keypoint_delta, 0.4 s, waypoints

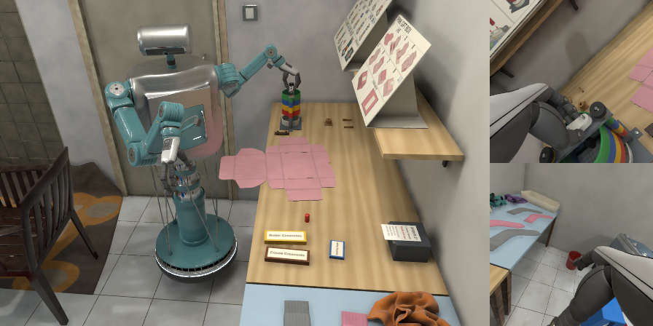R -238 703 1048, 28 95 -12, -35 -2 -93, 96, tips 15 -17 120, 21 110 123, 4 111 122. L 213 766 1968, 3 100 -1, -99 3 14, 15, tips 15 -30 124, 24 -59 126, 6 -60 125. Base. Camera 988, -2 53 85, 100 5 0

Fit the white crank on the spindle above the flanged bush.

R499501500503500499502499499t499499499i500501498m500500500 L500500500504499500496500501t500501500i500499500m500499500 B500501500
